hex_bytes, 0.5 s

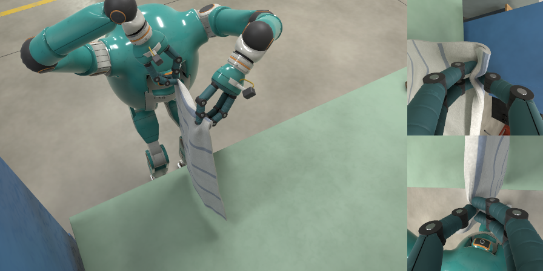R -108 679 708, 39 92 1, -82 35 -46, 0, tips 0 -7 145, 12 4 146, -12 5 147. L -26 686 563, -57 62 -55, -60 -76 -23, 0, tips 0 10 146, 12 -4 147, -12 -3 145. Base. Camera 1971, -3 80 60, 100 4 0

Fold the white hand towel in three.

800800800800800800FF6800800800800800800800800800800800800800800800FFF800800800800800800800800800800800800
